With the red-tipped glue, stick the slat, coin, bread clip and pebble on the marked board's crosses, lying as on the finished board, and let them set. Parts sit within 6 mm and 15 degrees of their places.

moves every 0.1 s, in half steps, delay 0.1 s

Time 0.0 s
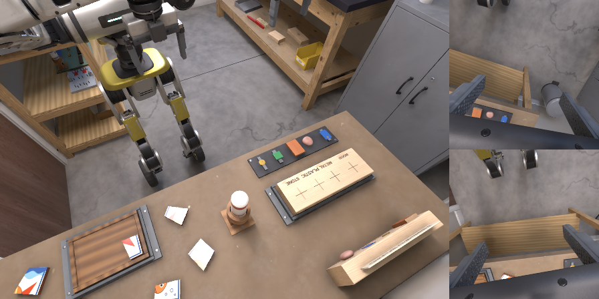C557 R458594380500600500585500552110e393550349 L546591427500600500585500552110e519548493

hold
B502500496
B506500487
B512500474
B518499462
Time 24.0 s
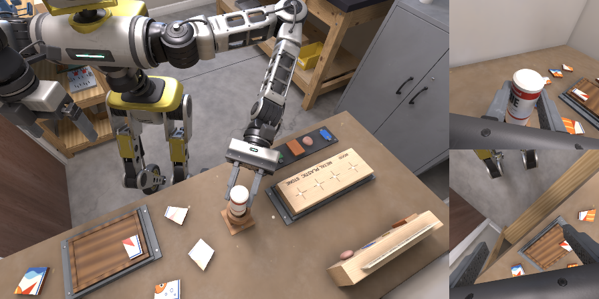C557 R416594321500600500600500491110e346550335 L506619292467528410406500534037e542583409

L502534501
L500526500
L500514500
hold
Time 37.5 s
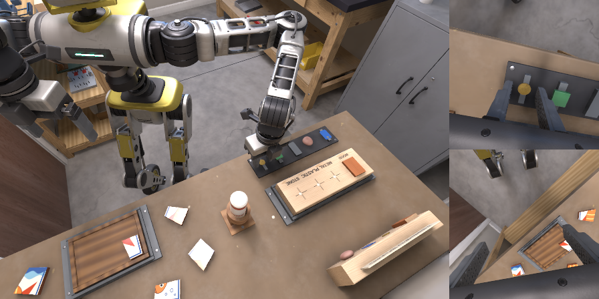C557 R416594321500600500600500491110e346550335 L526649336500600500590500544035e543587406

hold
L500500500500500500481
hold
hold
hold
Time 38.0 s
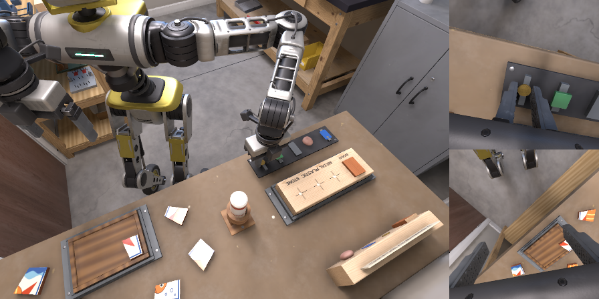C557 R416594321500600500600500491110e346550335 L526649336500600500590500544018e543587406

hold
L500500500500500500497
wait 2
L500486500
L504468498
L522452493
L545444487
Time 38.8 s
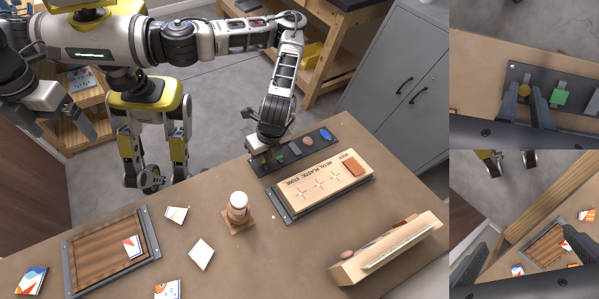C557 R416594321500600500600500491110e346550335 L527644335500600500590500544018e543587406

L568450478
L584462472
L591478470e506502470
L596492469e506504463
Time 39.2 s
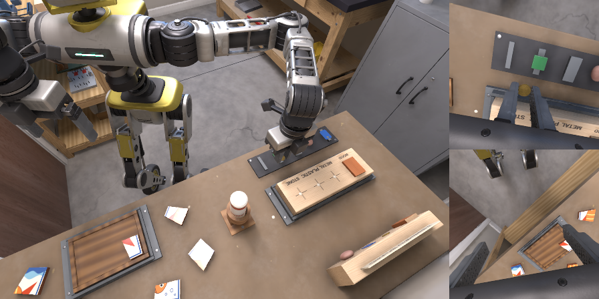C557 R416594321500600500600500491110e346550335 L543634330499600500590501544018e544587401

L600498466
L599502468
L592504471
L581508473
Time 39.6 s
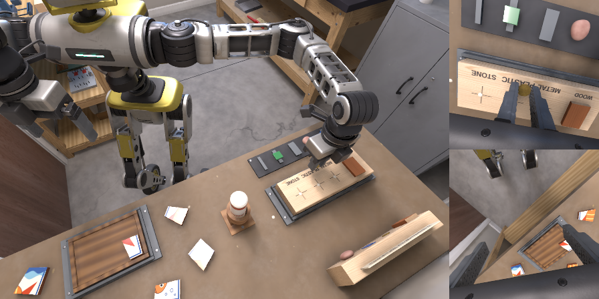C557 R416594321500600500600500491110e346550335 L564634323499600500590501544018e545586390

L553516483
L523522494
L506514499
hold
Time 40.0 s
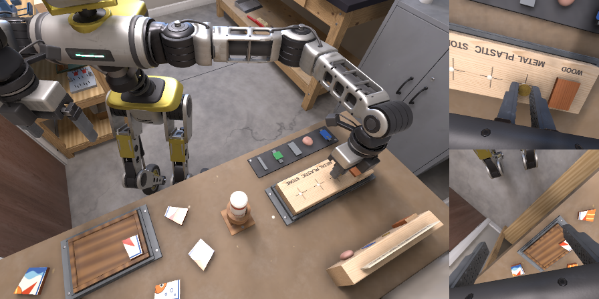C557 R416594321500600500600500491110e346550335 L574637320499600500590501544018e545586386

hold
hold
L500508500
L501514498
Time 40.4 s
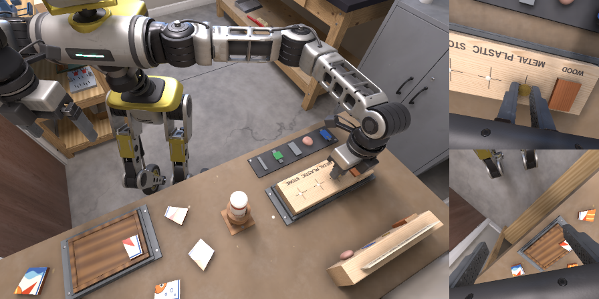C557 R416594321500600500600500491110e346550335 L574637320500600500590500544018e545586386

L501516498
L501516498
hold
hold
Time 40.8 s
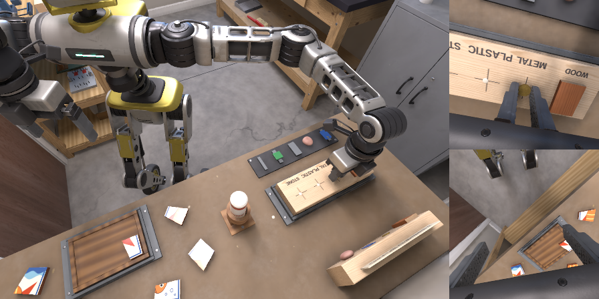C557 R416594321500600500600500491110e346550335 L574640320500600500590500544018e545586386

hold
L500504500500500500522
hold
hold
hold
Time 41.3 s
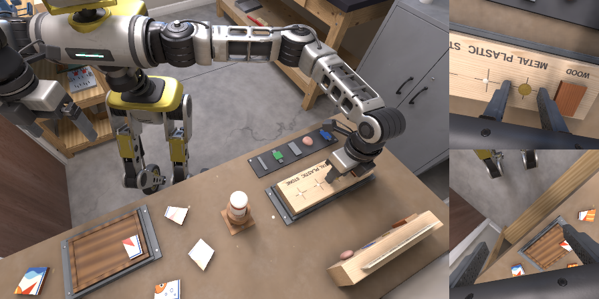C557 R416594321500600500600500491110e346550335 L574640320500600500590500544040e545586386

L502496501
L502486501
L501470506
L503458517
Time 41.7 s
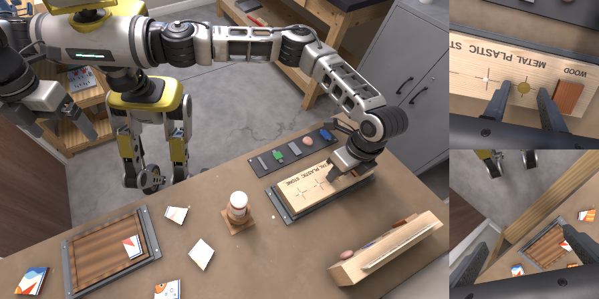C557 R416594321500600500600500491110e346550335 L574637320500600500590500544040e545586386

L506466541
L509486569e497506561
L513500588e492510576
L513504596e488512579
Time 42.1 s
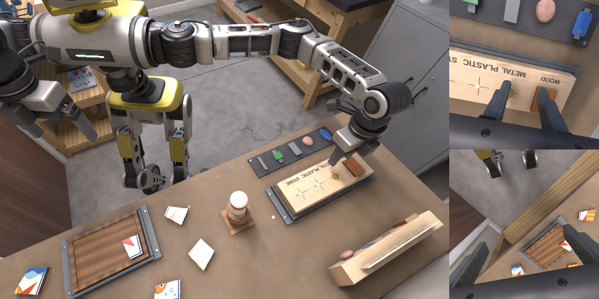C557 R416594321500600500600500491110e346550335 L576633334500600500590500544040e544587398

L512510593
L513518588
L512530578
L508540566
